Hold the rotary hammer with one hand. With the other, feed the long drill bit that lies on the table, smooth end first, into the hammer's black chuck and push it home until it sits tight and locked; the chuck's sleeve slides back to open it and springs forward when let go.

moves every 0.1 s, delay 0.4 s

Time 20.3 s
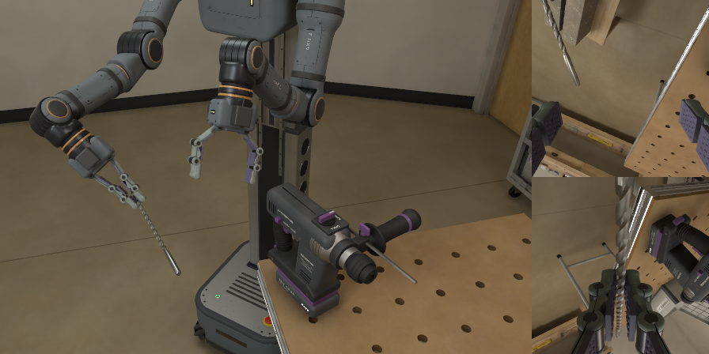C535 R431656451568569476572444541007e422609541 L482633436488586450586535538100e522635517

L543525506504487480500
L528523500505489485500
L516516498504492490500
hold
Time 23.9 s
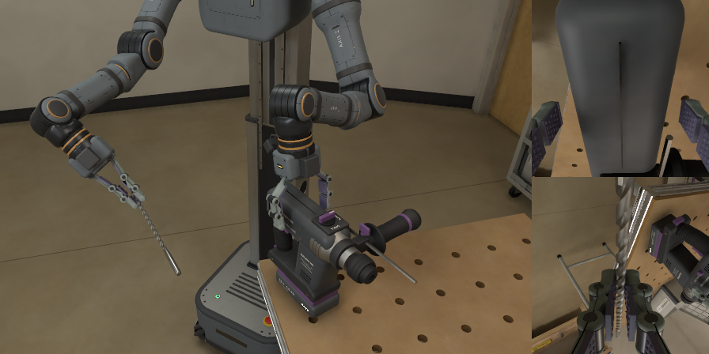C535 R431656451568569476572444540007e422609541 L517654434512598482582500557100e555627507

L500498503500500500460
L500498503500500500460
L500498502500500500460
L500499502500500500460
L500499501500500500460
L499499502500500500460
L499499502500500501460
L499499502500500501490
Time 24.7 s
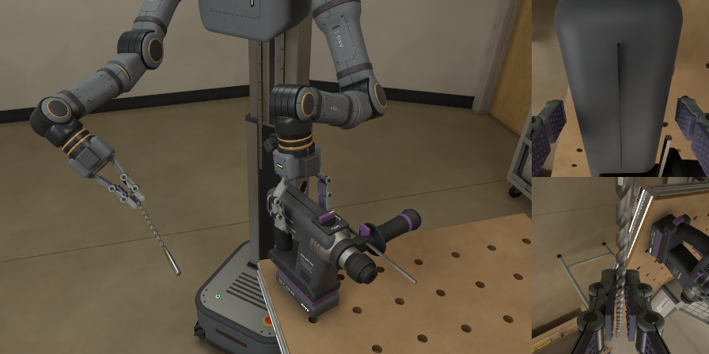C535 R431656451568569476572444540007e422609541 L517654434512598482582500557090e555627507

L499499502500500500490
L499499502500500500490
hold
hold
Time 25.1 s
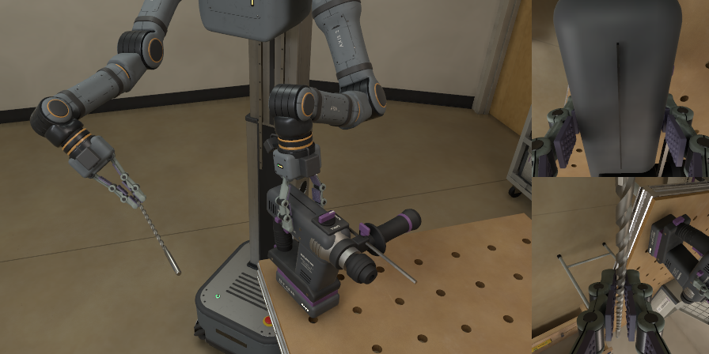C535 R431656451568569476572444540007e422609541 L517654434512598482582500557064e555627507

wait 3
R499499502499499501500 L500499502500502500500
R498498501498498502500 L500498503500504500500
R496498500495496504500 L501498504500509500500
R494497499493494505500 L501497505500515500500
R491496499490491507500 L502496506500521500500
R489495499488489509500 L503495507500524500500
R487493499487488510500 L503495507500526500500
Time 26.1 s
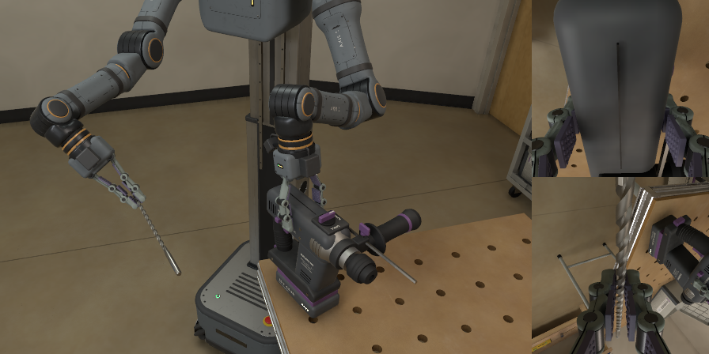C535 R431656451567570476572445541007e422609541 L517654434512598483582500557064e555627507

R487492498487487510500 L504495507500527500500
R487491499486487510500 L503495507500527500500
R487491499486487510500 L504495507499527500500
R488491499486487510500 L504495507499527500500
